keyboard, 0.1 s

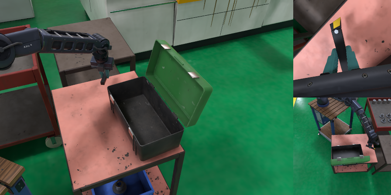R -209 877 1098, 2 99 17, 99 0 -13, 20. Camera 1579, 1 69 73, 100 -2 0

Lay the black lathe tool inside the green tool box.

> d6 r20 s7 q1 x20
